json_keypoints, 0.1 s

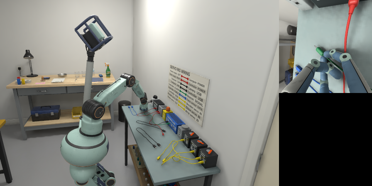R 500 525 14, 22 55 -80, -30 -75 -60, 14, tips 0 28 102, 8 -1 142, -8 -2 142. Base. Camera -16 -1162 795, 25 92 -32, 97 -25 3
{"arm": {"points": [473.6, 459.2, 110.2, 505.3, 538.1, 23.9, 495.3, 512.9, 3.7], "thumb": [0.0, 28.5, 102.0], "index": [8.0, -1.3, 142.4], "middle": [-8.0, -1.7, 142.4]}, "base": [0.0, 0.0, 0.000]}

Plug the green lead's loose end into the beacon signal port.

{"arm": {"points": [472.7, 455.7, 123.5, 505.7, 535.0, 38.0, 495.4, 510.5, 17.8], "thumb": [0.0, 28.5, 101.8], "index": [-7.0, -3.0, 133.6], "middle": [7.1, -3.5, 133.6]}, "base": [-0.1, 0.1, 0.000]}
